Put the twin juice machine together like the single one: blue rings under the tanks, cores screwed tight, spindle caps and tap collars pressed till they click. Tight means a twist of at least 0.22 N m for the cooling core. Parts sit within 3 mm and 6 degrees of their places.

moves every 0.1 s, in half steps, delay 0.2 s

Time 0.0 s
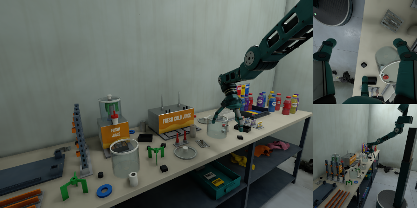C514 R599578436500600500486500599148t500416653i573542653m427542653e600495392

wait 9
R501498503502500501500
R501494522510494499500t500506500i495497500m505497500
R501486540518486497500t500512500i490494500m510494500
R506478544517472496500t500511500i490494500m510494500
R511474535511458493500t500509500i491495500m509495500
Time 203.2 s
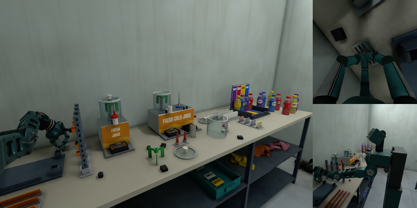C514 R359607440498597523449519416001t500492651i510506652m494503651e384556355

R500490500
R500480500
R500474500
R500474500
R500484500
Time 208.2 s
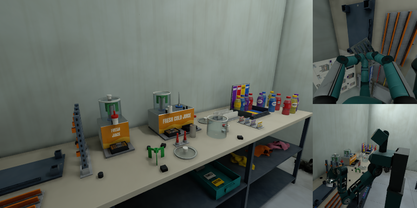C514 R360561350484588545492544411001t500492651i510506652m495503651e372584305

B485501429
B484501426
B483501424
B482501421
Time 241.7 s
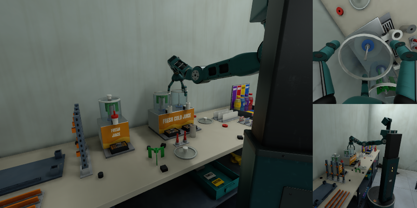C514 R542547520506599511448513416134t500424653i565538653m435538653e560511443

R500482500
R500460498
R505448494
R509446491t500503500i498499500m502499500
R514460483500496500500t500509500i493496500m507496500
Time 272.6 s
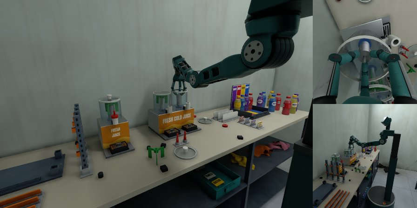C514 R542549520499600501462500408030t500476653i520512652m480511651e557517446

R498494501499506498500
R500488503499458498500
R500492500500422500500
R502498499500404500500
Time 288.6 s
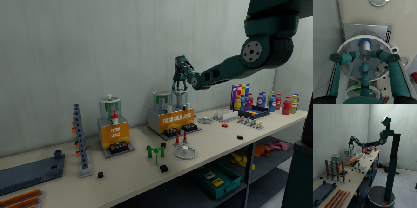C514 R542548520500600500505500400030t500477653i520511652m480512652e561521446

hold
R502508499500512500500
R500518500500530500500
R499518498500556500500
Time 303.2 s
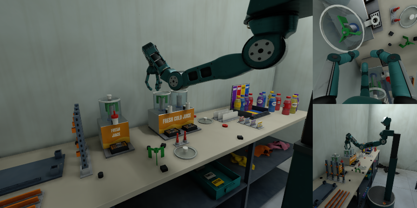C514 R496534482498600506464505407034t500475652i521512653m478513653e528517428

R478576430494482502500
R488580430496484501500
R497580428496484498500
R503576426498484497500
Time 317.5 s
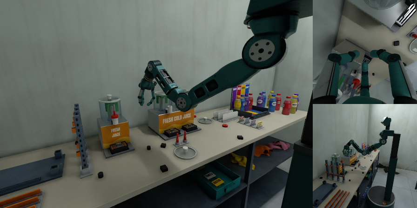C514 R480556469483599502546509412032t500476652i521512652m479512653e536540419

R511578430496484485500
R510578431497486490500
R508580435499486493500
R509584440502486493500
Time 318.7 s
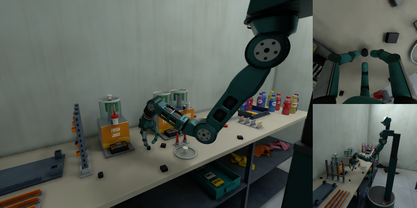C514 R486602435501600500568499426032t500476652i521512652m479512653e551567390

R500512500
R500524500
R500530500
R498528501501500502500
R500518500
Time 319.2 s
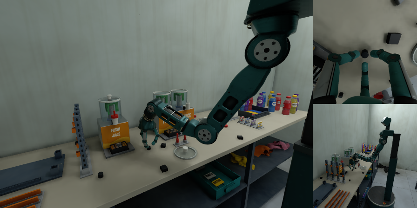C514 R486605435501600500568499426032t500476652i521512652m479512653e552567390

hold
R500500500
Rt500502500i498499500m503498500
Rt500504500i496498500m505497500
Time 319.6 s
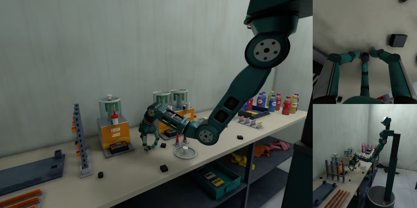C514 R486609435500600500568500426032t500476652i521512652m479512653e553568389

Ri496498500
Rt500504501i496497500m505497500
Rt500504501i496497500m505497500
Rt500505500i496497500m505497500
Rt500506500i499500500m501499500
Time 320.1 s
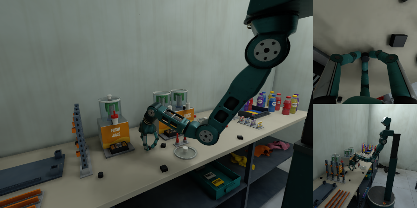C514 R486609435500600500568500426023t500480652i518510653m484509653e553568389

Rt500504498i495497497m505497497
Rt500508496i489494494m511494493
Rt500511493i484491491m517490490
Rt500512494i484491491
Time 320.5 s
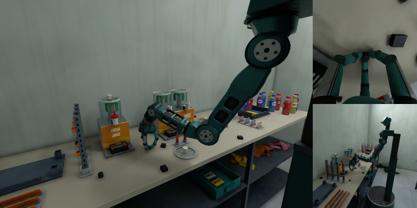C514 R486609435500600500568500426018t500483654i516509653m485508653e553568389

hold
Rt500511495
hold
hold
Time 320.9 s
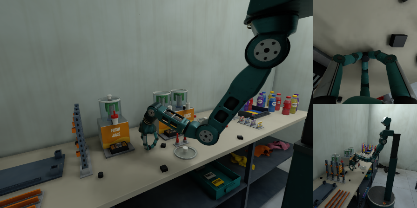C514 R486609435500600500568500426016t500484652i515509652m487508652e553568389

R499468508500502500500
R498436520499506498500
R494420538497510500500
R492414552496512501500
R493412559496512501500
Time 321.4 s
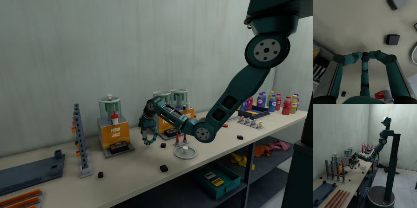C514 R485600438500600500565499424016t500484652i515509652m487508652e550566391

R494412561497514500500
R494412561498514501500
R495412558500514503500m516492492
R499412557499516506500m516492492
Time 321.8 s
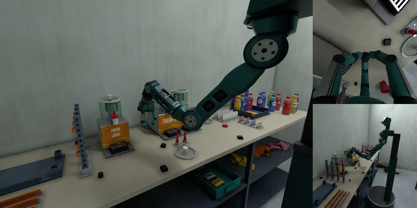C514 R484581451499600497558498418016t500484652i515509652m487508652e541557402

R501410560498518507500m516492492
R509412559496518508500m516492491
R516414559493520511500m516492491
R524416560493520511500m516493491
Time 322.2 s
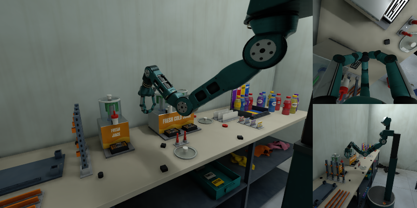C514 R484561464494600496547499412016t500484652i515509652m487508653e535544414

R533418558492520509500m516493491
R543420555492520506500m516493491
R552426553494518502500m516493491
R560438557496516498500m516493491
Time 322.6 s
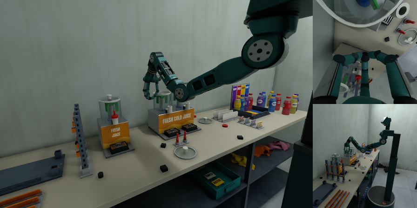C514 R490543476486599491533496406016t500484652i515509652m487508653e535531426

R568450561498516497500m516493491
R575470566501516494500i484492491m516493491
R577486569503516490500i484492491m516493491
R577500569503514490500m516493491
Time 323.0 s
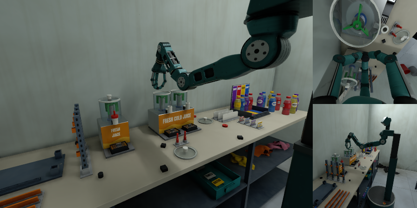C514 R503530489486599490521493402016t500484652i515509652m487508652e540519437

R576506567503512490500i484492492m516493491
R579512568505514491500i484492492m516493491
R579512565507514489500i484492492m516493491
R581514564507512489500m516493491
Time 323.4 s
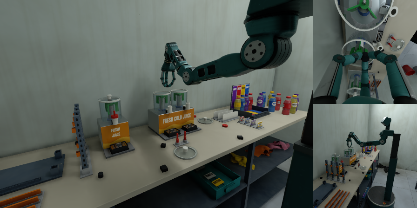C514 R521530505492599493510494401016t500484652i515509652m487508652e549513444

R578516561508512491500i484492491m516493491
R560524544506510495500i484492491m516493491
R538528526505506496500i484492491m516493491
R517518512i484492492m516493491
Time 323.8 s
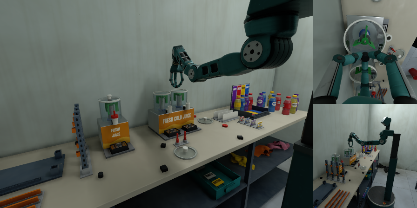C514 R538534518499600498500498400016t500484652i515509652m487508652e557510448

R502506503i484492492m516494491
Ri484492492m516494491
Ri484492491m516494491
Ri484492491m516494491
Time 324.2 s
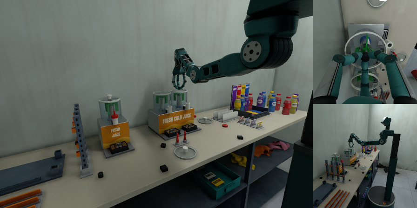C514 R542537521500600499498499400016t500484652i515509652m487508652e560512449

R500506497i484492491m516494491
R502514496498500501500i484492491m517494491
R500518497i484492492m517494491
R500518500i484492492m517494491
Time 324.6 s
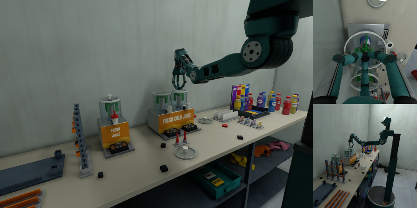C514 R542538520500600499498499400016t500484652i515509652m487508652e560512449

R500522500i484492491m517494491
R500526500i484492491m517494491
R500516500i484492492m517494492
R500504500i484492492m517494491
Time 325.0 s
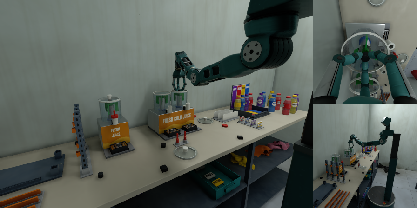C514 R542543520499600499498499400016t500484652i515509652m487508652e560515448

Ri484492492m517494491
R500504500498500501500i484492492m517494491
Ri484492492m517494491
Ri484492492m517494491
Rt500514493i480490488m521492488
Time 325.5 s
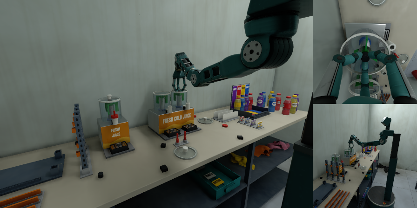C514 R542544520499600499498499400016t500484652i515509652m487508652e560516448

Rt500523486i469484478m531486477
Rt500529481i464480470m537482469
Ri463480470m537482469
R500504500i463480470m537482470
R500508500i463480469m536482469
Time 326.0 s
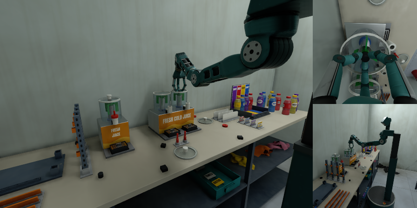C514 R542544520499600499498499400015t500485651i515509652m487507652e560516448

R500512500i463480469m537482469
R500518500i463480470m537483470
R500522500i464480470m537483469
R500526500i464481471m537483470
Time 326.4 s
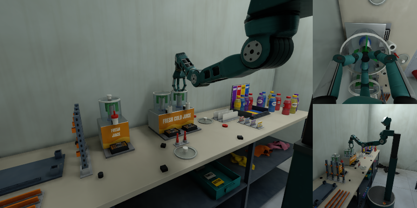C514 R542544520498600499498499400014t500485651i515509651m488507652e560517448

R500530500i464481471m537483470
hold
hold
R500536503t500531479i462478467m538478465
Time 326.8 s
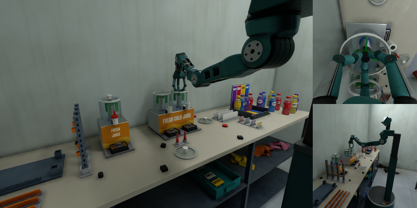C514 R542544520498600500498500400014t500485651i515509651m488507651e561517447

R501540502i461478466
R500544500
R498546501t500531478m538478464
R498546501
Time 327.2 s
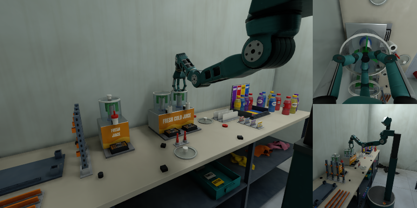C514 R542544520498600501498501400014t500485651i515509651m488507651e561517447

hold
hold
Rt500530480m537479467
hold
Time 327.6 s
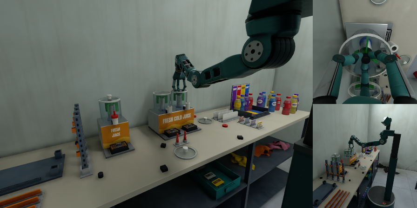C514 R542546520498600501498501400013t500487650i515509651m489506650e561518447

R501530502
R502518499
R502506499
R500496500
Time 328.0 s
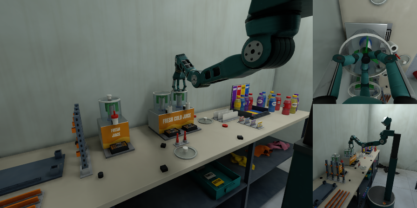C514 R542546520498600500498500400013t500486650i515509651m489506650e561518447

R502492499
R502492499
hold
R502492499
R500498497500500500500
